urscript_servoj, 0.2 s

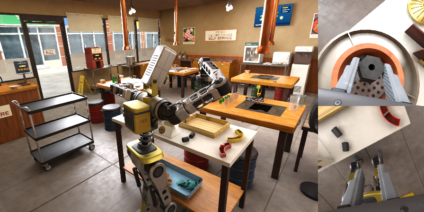R joints 128 34 -91 95 -56 107 -114, 380 -132 432, 1 0 -100, 0 -100 0, 24. L joints 72 103 -84 68 88 -46 18, 307 787 191, 39 43 -81, 74 -67 0, 40. Torso joints 475. Base. Camera -581 -1037 798, 52 79 -33, 83 -56 -3
servoj([2.2368, 0.5993, -1.5858, 1.6639, -0.9809, 1.8619, -1.9921]) # right
rq_move(200) # right
servoj([1.2622, 1.7986, -1.4728, 1.1924, 1.5312, -0.8083, 0.3060]) # left
rq_move(163) # left
set_torso([0.475])
set_base([0.000, 0.000, 0.0000])

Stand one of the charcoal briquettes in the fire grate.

servoj([1.2360, 1.7617, -1.5772, 1.1566, 1.5068, -0.5595, 0.3733]) # left
rq_move(186) # left
set_base([0.000, 0.000, 0.0001])
